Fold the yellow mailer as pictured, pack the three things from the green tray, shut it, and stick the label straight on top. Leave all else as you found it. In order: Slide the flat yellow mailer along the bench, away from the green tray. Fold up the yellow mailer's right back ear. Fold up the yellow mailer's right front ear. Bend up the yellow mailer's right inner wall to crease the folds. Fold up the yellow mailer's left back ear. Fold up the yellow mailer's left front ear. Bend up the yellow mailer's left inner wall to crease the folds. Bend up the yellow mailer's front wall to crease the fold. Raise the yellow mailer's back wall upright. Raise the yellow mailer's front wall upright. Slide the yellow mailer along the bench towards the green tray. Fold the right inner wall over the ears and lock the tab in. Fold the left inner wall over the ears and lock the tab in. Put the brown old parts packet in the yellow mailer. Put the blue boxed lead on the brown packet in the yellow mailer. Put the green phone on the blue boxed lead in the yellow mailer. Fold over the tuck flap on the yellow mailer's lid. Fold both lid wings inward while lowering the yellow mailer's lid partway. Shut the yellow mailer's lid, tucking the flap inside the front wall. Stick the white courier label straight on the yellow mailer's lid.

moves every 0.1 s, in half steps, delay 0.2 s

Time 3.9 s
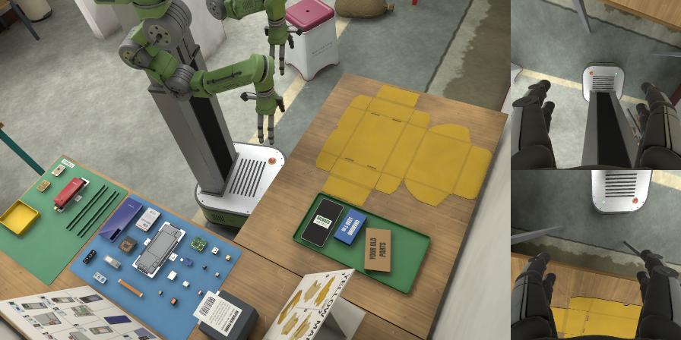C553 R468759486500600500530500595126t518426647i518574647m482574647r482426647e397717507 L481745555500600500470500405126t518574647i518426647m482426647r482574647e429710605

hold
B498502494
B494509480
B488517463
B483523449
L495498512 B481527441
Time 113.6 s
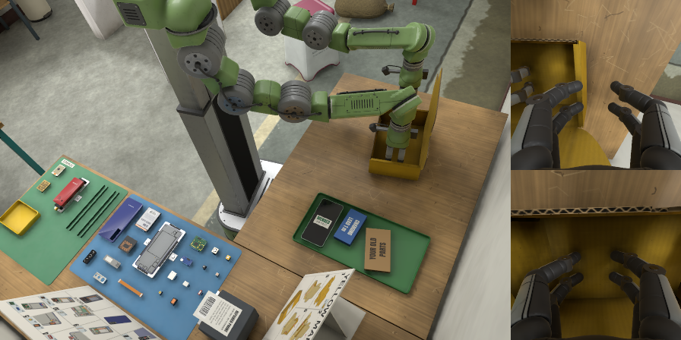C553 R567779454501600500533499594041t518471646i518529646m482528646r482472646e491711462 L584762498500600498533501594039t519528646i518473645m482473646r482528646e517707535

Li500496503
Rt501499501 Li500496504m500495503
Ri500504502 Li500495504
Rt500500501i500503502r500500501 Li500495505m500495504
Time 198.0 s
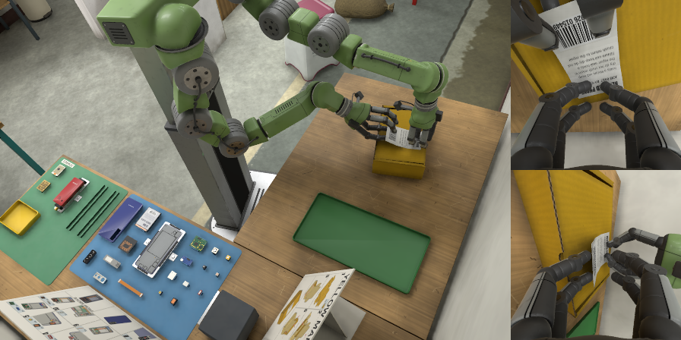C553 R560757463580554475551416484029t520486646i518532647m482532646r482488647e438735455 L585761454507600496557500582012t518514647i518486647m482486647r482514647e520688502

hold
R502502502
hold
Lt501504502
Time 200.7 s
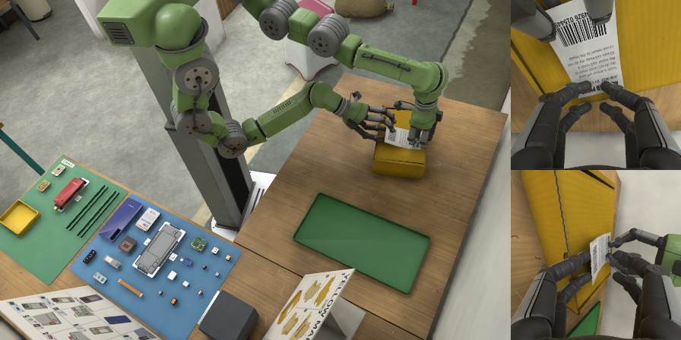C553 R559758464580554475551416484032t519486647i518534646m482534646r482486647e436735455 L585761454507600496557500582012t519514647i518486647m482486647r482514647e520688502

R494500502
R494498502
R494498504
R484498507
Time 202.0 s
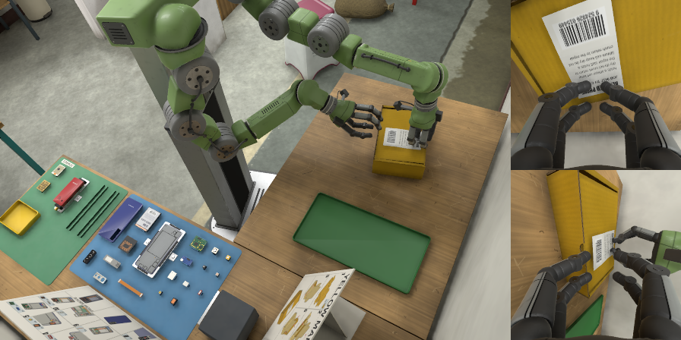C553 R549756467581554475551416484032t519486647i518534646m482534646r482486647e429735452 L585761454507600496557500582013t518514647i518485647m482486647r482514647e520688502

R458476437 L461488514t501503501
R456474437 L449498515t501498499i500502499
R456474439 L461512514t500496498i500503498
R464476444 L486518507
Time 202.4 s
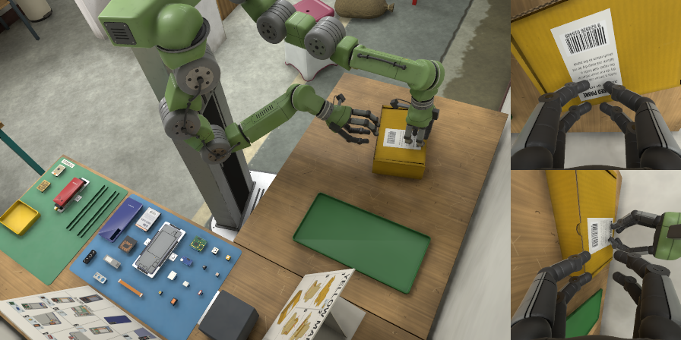C553 R544753457580554475552416484032t519486647i518534646m482534646r482486647e421733450 L581760455507600495557500582019t518518648i518483649m482486647r482514647e515692505

R480488465
L500506502t500499500
L492494503
L479484509t500499500
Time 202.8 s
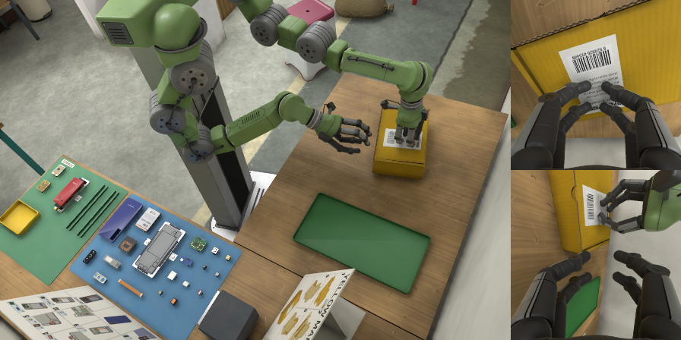C553 R536748446581554475551416484032t519486647i518534646m482534646r482486647e412731450 L576761457507600495557500582013t518515646i518486647m482486647r482514647e511695507

L459486513
L447500517
L461514514
L486520507
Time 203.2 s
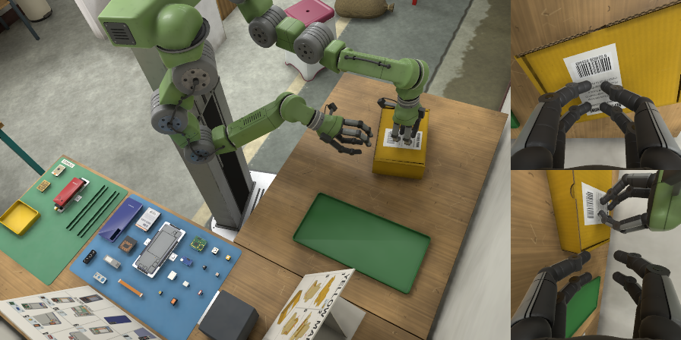C553 R537749446580554475552416484032t519486647i518534646m482534646r482486647e412731449 L571760458507600495557500582012t518514646i518486646m482486647r482514647e504699510

hold
L502508500
hold
Lt500501501
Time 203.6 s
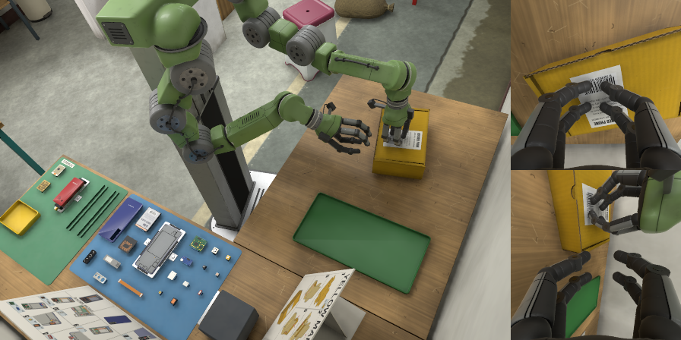C553 R536748446581554475551416484032t519486647i518534646m482534646r482486647e412731449 L567762459507600495557500582011t518513646i518486646m482486647r482514647e503701511

hold
L498508502t500502501
R498498498t500491500i500490500m500490500r500490500 L498504502t500505501i500496501m500497500r500503500
R495494490t500485500i500496500m500495500r500485500 L498488502t500512501i500489501m500491500r500509500
R491490481m500498500r500486500 L499468510t500520501i500481501m500486500r500514500
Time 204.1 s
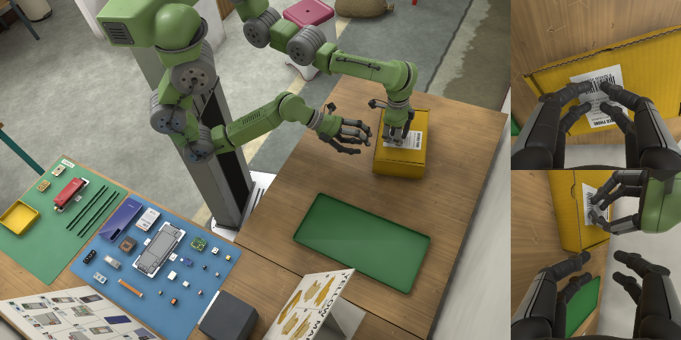C553 R537749446580554475551416484032t519486647i518534646m482534646r482486647e412731450 L567762459507600496557500582011t519513646i518486646m482486647r482514647e503700511

R487488477 L506456536t500515500i500485500m500487500r500513500
R487486477m500501500 L512456565t500506499i500493499e500500532
R489486479t500499500 L515462585e501506540
R489486479 L518466591t500498500
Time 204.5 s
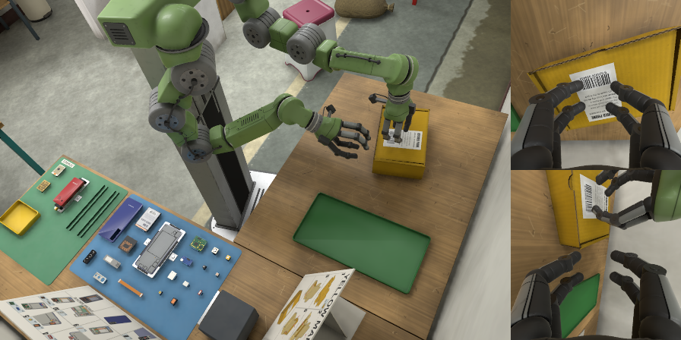C553 R535747442580554475552416484042t519471647i518530647m482530646r482471647e410731450 L568756462507600495557500582043t519531647i518471647m482474647r482526647e503699513

R489488477 L520468593
R490490475 L520468593
R490488475 L518468591
R490488475 L518468589
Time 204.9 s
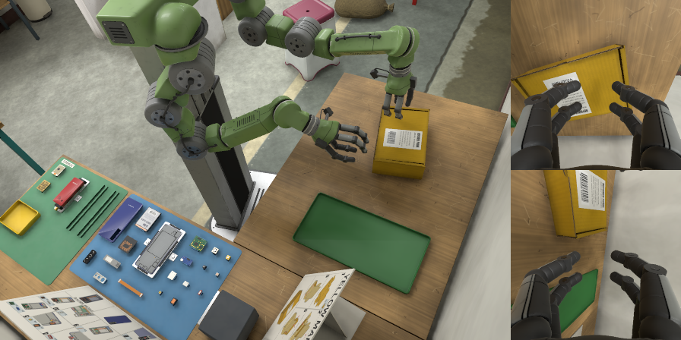C553 R533744437580554475551416484043t519470647i518530647m482530646r482470647e408729453 L572749482507600495557500582044t519530647i518470646m482470647r482530647e502700522

R489488477 L518468591
R489488479 L515470585
R493492488 L509480553
hold
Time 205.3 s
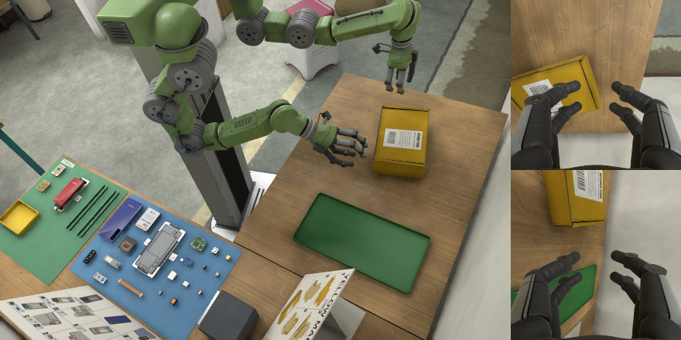C553 R531742431580554475552416484043t519470647i518530647m482530646r482470647e406728455 L577742502507600495557500582044t519530647i518470646m482470647r482530647e502698531

hold
L498500498
hold
R498498500
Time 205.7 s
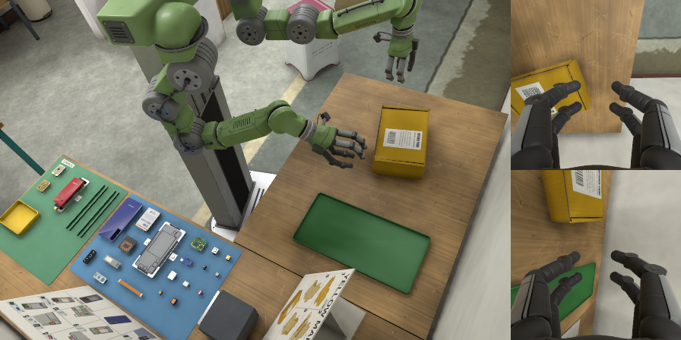C553 R530741430580554475552416484043t519470647i518530647m482530646r482470647e406728456 L578739508507600495557500582044t519530647i518470646m482470647r482530647e503697533

hold
hold
hold
hold
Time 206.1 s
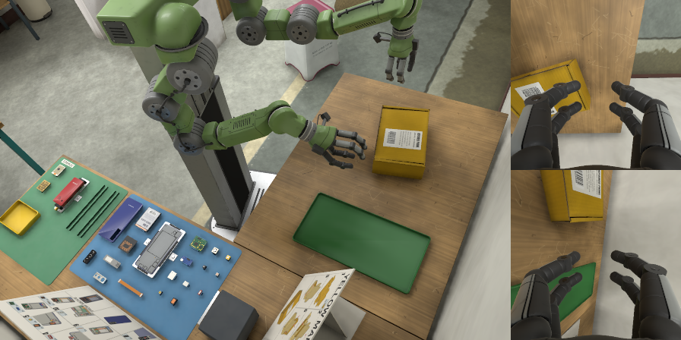C553 R530741429580554475552416484043t519470647i518530647m482530646r482470647e406728456 L578739508507600495557500582044t519530647i518470646m482470647r482530647e503697533

hold
hold
hold
hold
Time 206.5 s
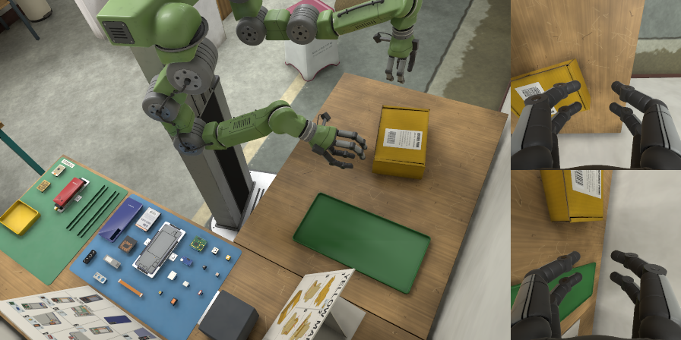C553 R530741429580554475552416484043t519470647i518530647m482530646r482470647e406728456 L578739508507600495557500582044t519530647i518470646m482470647r482530647e503697533

hold
hold
hold
hold
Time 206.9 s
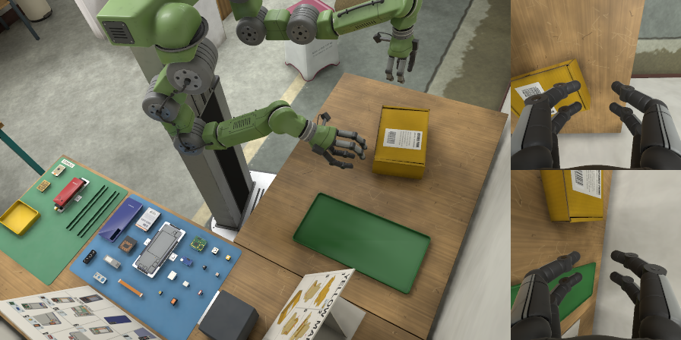C553 R530741429580554475552416484043t519470647i518530647m482530646r482470647e406728456 L578739508507600495557500582044t519530647i518470646m482470647r482530647e503697533

done
